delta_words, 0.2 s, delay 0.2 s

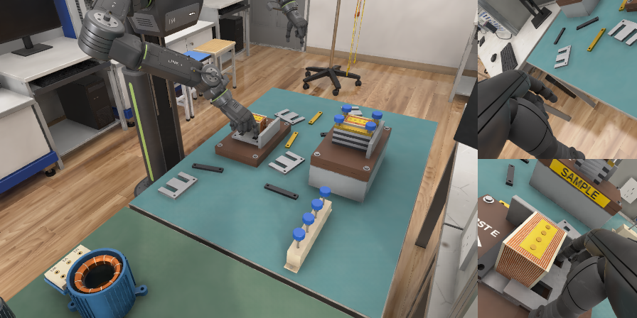R -1 556 924, 9 99 15, 85 0 -52, 47, tips 13 -1 105, 13 80 105, 5 36 60, -8 35 52, -19 34 47. L 214 435 1412, 0 100 0, -60 0 80, 47, tips 12 2 104, 13 -79 106, 5 -36 62, -8 -33 55, -18 -32 50. Base. Camera 617, -2 58 81, 100 3 0

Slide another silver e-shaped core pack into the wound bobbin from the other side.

R left 10 up 1 near 36 tipaway 0 open 1t500499500i500500500m500500503r500498503l501499503 L close 1t500500500m500500500r500500500l500500499 B500500500
